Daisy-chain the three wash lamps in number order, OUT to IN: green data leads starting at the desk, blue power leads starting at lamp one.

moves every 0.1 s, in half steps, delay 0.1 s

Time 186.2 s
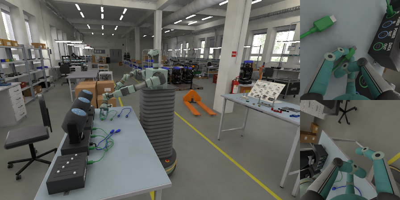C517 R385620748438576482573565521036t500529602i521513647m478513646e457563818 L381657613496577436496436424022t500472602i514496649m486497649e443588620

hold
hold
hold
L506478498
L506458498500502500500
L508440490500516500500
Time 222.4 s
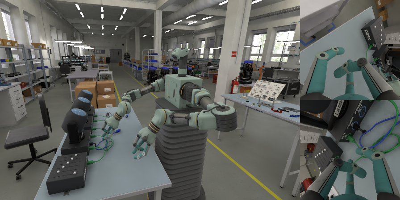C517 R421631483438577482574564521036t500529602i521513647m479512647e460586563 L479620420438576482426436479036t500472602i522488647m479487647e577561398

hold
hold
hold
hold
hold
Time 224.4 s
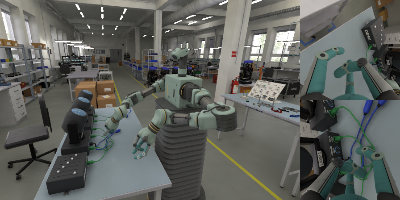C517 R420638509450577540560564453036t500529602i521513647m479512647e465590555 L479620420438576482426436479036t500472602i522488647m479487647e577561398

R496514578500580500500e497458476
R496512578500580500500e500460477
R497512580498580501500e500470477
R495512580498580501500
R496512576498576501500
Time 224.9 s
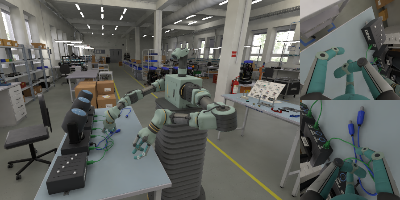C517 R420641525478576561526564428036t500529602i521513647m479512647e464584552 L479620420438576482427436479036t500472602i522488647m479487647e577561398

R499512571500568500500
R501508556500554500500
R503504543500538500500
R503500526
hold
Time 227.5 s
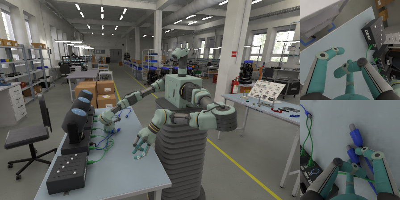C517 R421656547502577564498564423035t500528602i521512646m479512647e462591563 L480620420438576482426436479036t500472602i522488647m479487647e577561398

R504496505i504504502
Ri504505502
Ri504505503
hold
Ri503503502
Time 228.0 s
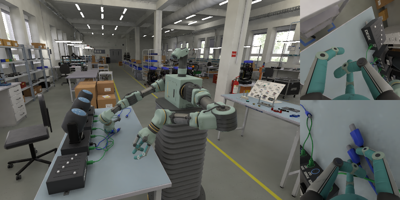C517 R421655547502576564498564424036t500529602i522513647m479512647e462591563 L479620420438576482426436479036t500472602i522488647m479487647e577561398

Ri502502501
Ri502501501
Ri502501500m509495500
Ri489493499m512493500
Ri489494501m513493499
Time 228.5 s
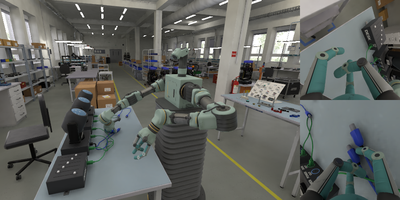C517 R421656547502577564498564423030t500529602i520510648m485508648e462591563 L480620420438576482426436479036t500472602i522488647m479487647e577561398

Ri489494501m512494498
Rm516493496
Rm518495495
Rm519497494
Ri488499497m516499495
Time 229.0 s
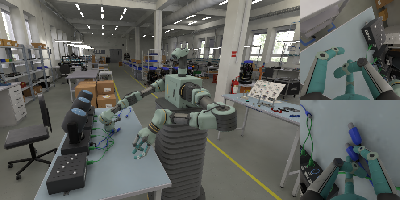C517 R421656547502576564498564424026t500528602i522506651m489503650e462591563 L479620420438576482426436479036t500472602i522488647m479487647e577561398

Rm514500495
Ri486499496
hold
hold
hold
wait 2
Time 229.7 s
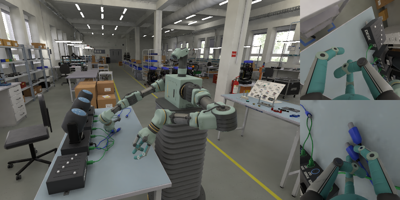C517 R421656548502576564498564424026t500528602i522506652m489503650e462591563 L479620420438576482426436479036t500472602i522488647m479487647e577561398

R505478503
R504458501500498500500e486466508
R502434493500484500500e476446517
R499426482499466498500e474434518
R500438471499448498500e479448514
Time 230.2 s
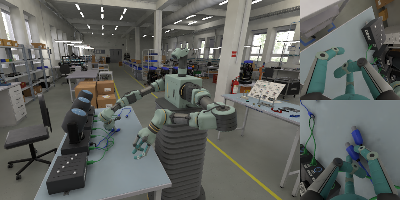C517 R420648546498577564504564424026t500529602i523507652m489504650e458584566 L479620420438576482426436479036t500472602i522488647m479487647e577561398

R500458463501436498500e488464509
R499476459501430498500e494484508
R497486457501428498500
R497492457501428496500
R497496459501430496500
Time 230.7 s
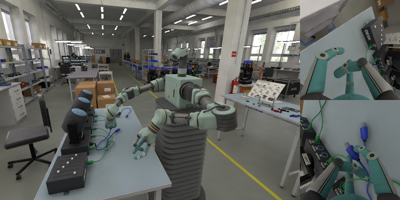C517 R419643538473576559535565432026t500529602i523507652m489504650e456580569 L480620420438576482427436479036t500472602i522488647m479487647e577561398

R497496459501428498500
R495496460499428498500
R495498460500428500500
R495500460502428499500
R495502460502428499500e505538534
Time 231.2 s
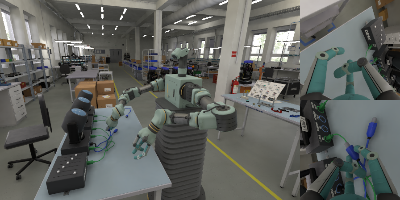C517 R417643529449577539565564458026t500528602i523507652m489504650e456585575 L479620420438576482426436479036t500472602i522488647m479487647e577561398

R495502460502428499500e505538534
R493504460501428498500
R493504460502428499500
R491506461502428499500
R491508459502426501500
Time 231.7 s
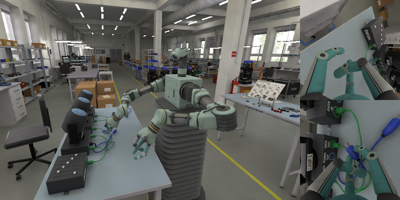C517 R415644520437577512577563495026t500529602i523507652m489504650e457590583 L479620420438576482426436479036t500472602i522488647m479487647e577561398

R486510458502426501500
R482510457504428501500
R470516458502436499500
R458520460502446499500
R454522469502464501500
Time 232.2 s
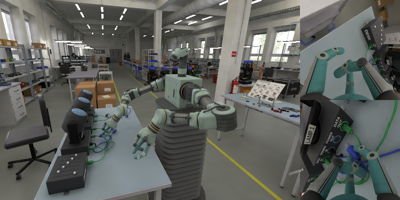C517 R411647510439577483570563533027t500529602i523506652m490506650e456589589 L479620420438576482427436479036t500472602i522488647m479487647e577561398

R459518480
R475510490501492502500
hold
hold
hold
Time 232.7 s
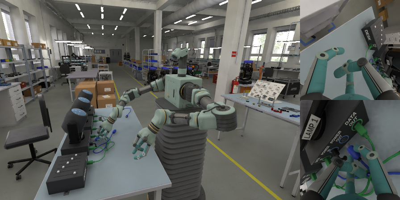C517 R404651506441577477565563542027t500529602i524505652m491507650e456589587 L479620420438577482426436479036t500472602i522488647m479487647e577561398

hold
R501498502494506502500
R498498501488512503500
R498498501485518504500
R498496501483520505500
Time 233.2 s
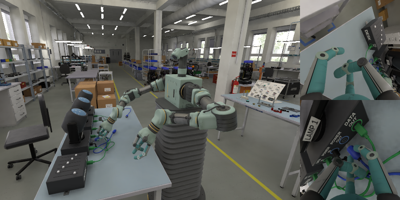C517 R403651506438575476567566534027t500528602i524505652m491507650e456590587 L479620420438577482426436479036t500472602i522488647m479487647e577561398

R500496500483522505500
R500496500483522507500
R499496498483522507500
R498496501483520507500
R498496501487514504500
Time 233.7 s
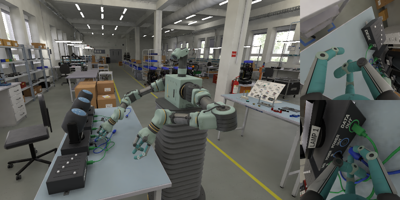C517 R403650506432570478568571518025t500529602i522505651m492507650e458595587 L480620420438576482426436479036t500472602i522488647m479487647e577561398

R501498502
Rm509497496
hold
hold
hold
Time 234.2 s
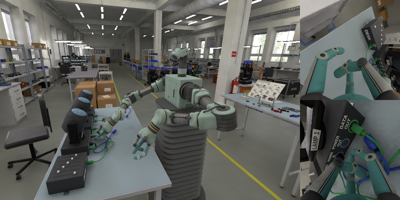C517 R402650506431569477568572514015t500528602i512506649m500504646e459596587 L479620420438576482426436479036t500472602i522488647m479487647e577561398

hold
Ri500502499m497500500
Ri511508499m487504501
Rm487504500
Ri511507499m488505500
Rm487506500
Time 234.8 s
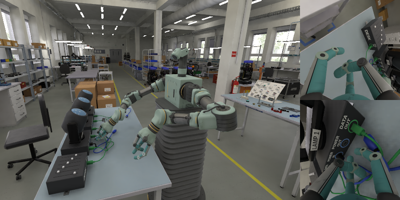C517 R402650506431569477568572514029t500529602i521512648m488507646e459596587 L479620420438576482426436479036t500472602i522488647m479487647e577561398

Ri503502499m487507500
hold
hold
hold
hold
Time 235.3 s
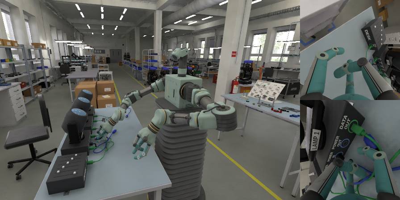C517 R402650506431569477568572514040t500529602i524514647m476514646e459596587 L479620420438576482426436479036t500472602i522488647m479487647e577561398

R516482506
R532466512502500501500
R556446522504500501500
R574434536506500498500
R587430551505500495500
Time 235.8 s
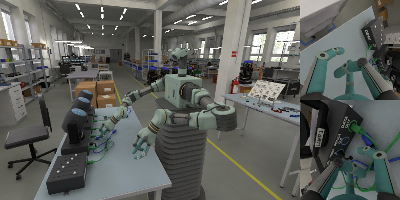C517 R411643509431569479568572515041t500528602i524514647m475514646e458594591 L479620420438576482426436479036t500472602i522488647m479487647e577561398

R589434567506498492500
R588442579508498490500
R583452583509498487500
R570460572508498490500
R553470556508498492500
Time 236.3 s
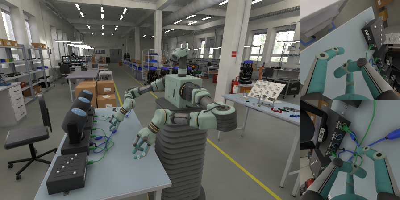C517 R427632523436575481572566520041t500529602i524514647m475514646e456590603 L480620420438576482427436479036t500472602i522488647m479487647e577561398

R532482535
hold
hold
hold
R503496503
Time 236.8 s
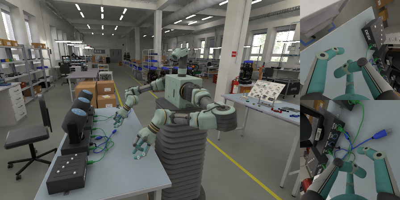C517 R430631526438576482573565521041t500529602i524514647m475514646e456588606 L479620420438577482426436479036t500472602i522488647m479487647e577561398

hold
hold
R488502495499504496500
R472510487500508494500
R447518473501514489500
R430526465503518487500
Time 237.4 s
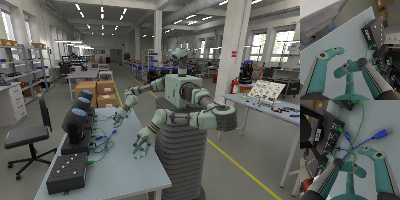C517 R428632525439578484575563519041t500529602i524514647m475514646e456588603 L480620420438576482427436479036t500472602i522488647m479487647e577561398

R418530458504520484500
R414532457503522482500
R416530459502522483500
R421528462500520484500
R438522469499516488500
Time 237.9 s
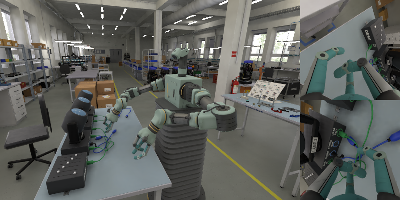C517 R411639517447584494584554509041t500528602i524514647m475514646e455587588 L479620420438577482426436479036t500472602i522488647m479487647e577561398

R455516479500512492500
hold
hold
R499498502
hold
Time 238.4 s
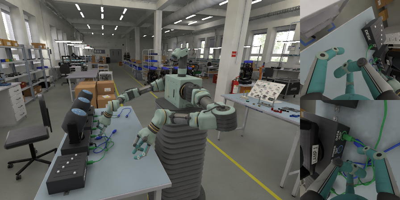C517 R404642513451587498587549504041t500529602i524514647m475514646e456587581 L479620420438576482426436479036t500472602i522488647m479487647e577561398

hold
hold
hold
hold
R502498499
hold
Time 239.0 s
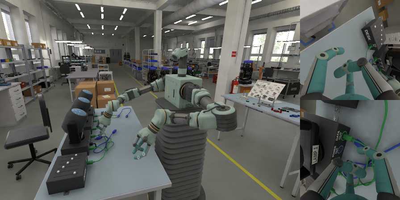C517 R404642513451587498587549504041t500529602i524514647m475514646e456587581 L479620420438576482427436479036t500472602i522488647m479487647e577561398

hold
hold
R501496504
hold
hold
R497508503
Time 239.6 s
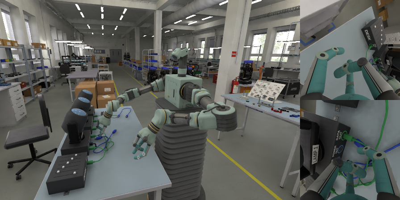C517 R404642513451587498587549504041t500529602i524514647m475514646e456587581 L479620420438576482426436479036t500472602i522488647m479487647e577561398

R490518501
R485528500
R484530500
R490526503
R498522507
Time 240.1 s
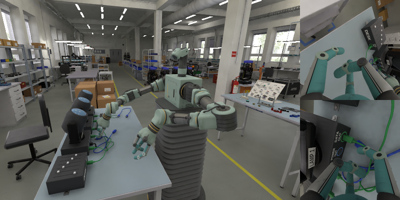C517 R401647513451587498587549504041t500529602i524514647m475514646e457589579 L479620420438577482426436479036t500472602i522488647m479487647e577561398

R503512512
R503508518
R503504520
R501506520
R501508520
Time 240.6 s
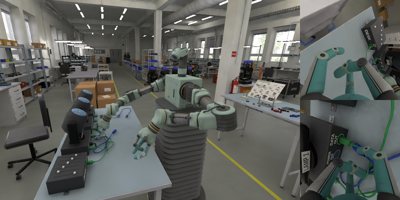C517 R401650515451587498587550504039t500528602i523514646m475514646e457591581 L480620420438576482427436479036t500472602i522488647m479487647e577561398

R503510518
R502514516i504501501
R504516513i508503502
R504520513i513506504
R503520512i517509505
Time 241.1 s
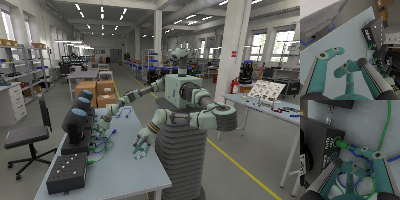C517 R401652517450587498587550504037t500529602i521510645m475514646e457592583 L480620420438576482427436479036t500472602i522488647m479487647e577561398

R503516510i519513505
R503512510i520517505
Ri521522504
Ri520525504
Ri514518503
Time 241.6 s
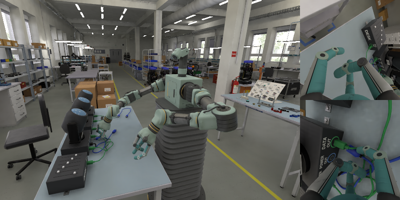C517 R401655518451587498587549504051t500529602i536525649m475514646e458594584 L480620420438576482426436479036t500472602i522488647m479487647e577561398

Ri494495499
Ri484484496
Ri491489497m498501500
Ri494493498
hold
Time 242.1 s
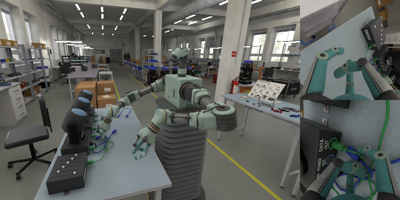C517 R401655518451587498587549504043t500528602i526515646m474515646e458594584 L479620420438576482426436479036t500472602i522488647m479487647e577561398

hold
hold
hold
hold
hold
hold
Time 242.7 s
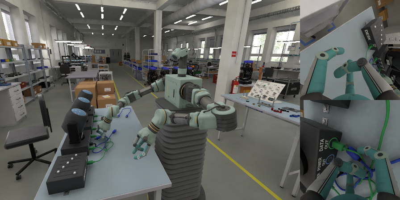C517 R401655518451587498587549504043t500528602i526515646m474515646e458594584 L479620420438576482426436479036t500472602i522488647m479487647e577561398

hold
hold
hold
R502498508
R502500514
hold
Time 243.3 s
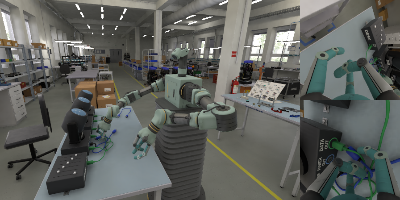C517 R401655519451587498587549504043t500529602i526515646m474515646e458594585 L479620420438576482426436479036t500472602i522488647m479487647e577561398

hold
hold
hold
hold
Ri489494502m511494502
hold
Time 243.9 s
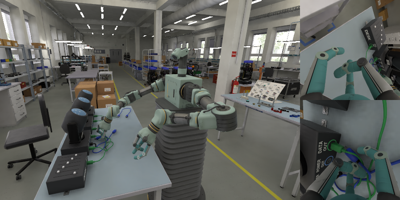C517 R401655520451587498587549504041t500529602i525514647m475515647e458594585 L479620420438576482426436479036t500472602i522488647m479487647e577561398

Ri489494502m511493502
Ri487492498m514492498
Ri485491497m516491496
Ri483492496m518492495
Ri481494494m519493494
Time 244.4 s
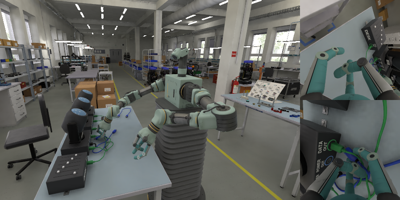C517 R401655520451587498587549504027t500529602i517506650m483507650e458594585 L480620420438576482426436479036t500472602i522488647m479487647e577561398

Ri480495493
Rm518495493
hold
hold
hold
